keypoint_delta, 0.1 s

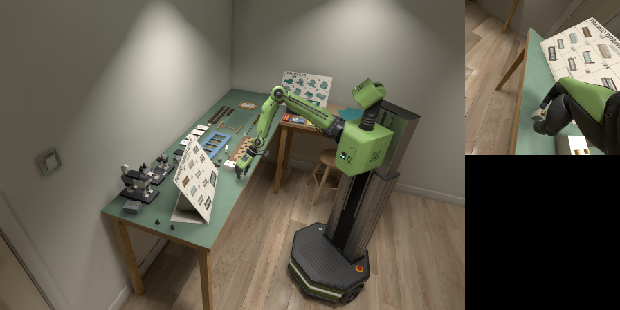R 74 1043 1304, -12 99 12, -73 0 -69, 19, tips 15 23 124, 15 70 125, 7 43 74, -10 40 66. Base. Camera 1072, 1 57 82, 100 -2 0

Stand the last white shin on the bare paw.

R501503499502499505495499500t500500500i500500500m500500500r500500499 B500500500
